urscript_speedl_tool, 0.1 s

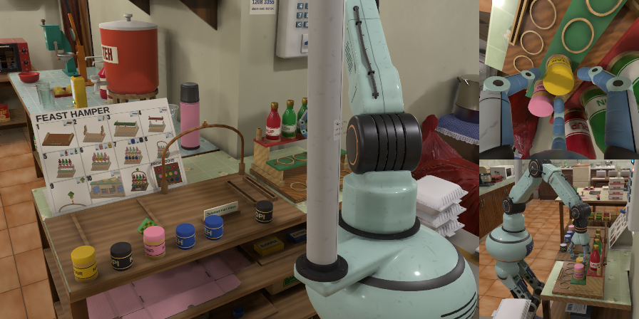R 285 477 1339, 0 100 0, -54 0 84, 60, tips 0 -38 147, 33 19 147, -33 19 147. Base. Camera 634, 1 40 92, 100 -3 0

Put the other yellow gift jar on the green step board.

speedl(in_tool([0.103, -0.027, -0.079, 0.00, 0.00, 0.00]), a=5)
rq_move(132)
set_thumb([0.000, 0.000, 0.000])
set_index([-0.009, -0.004, -0.002])
set_middle([0.000, 0.000, 0.000])
set_base([0.000, 0.000, 0.00])
